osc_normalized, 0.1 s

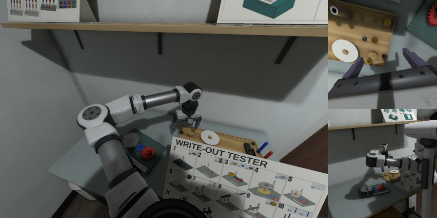R 677 -28 1015, 0 1 -100, -29 96 0, 110. Base. Camera 255 15 1474, 77 14 -63, 17 -98 0

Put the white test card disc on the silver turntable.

[0.032, -0.142, 0.000, 0.000, 0.000, 0.000, -1.00, 0.000, 0.000, 0.000]
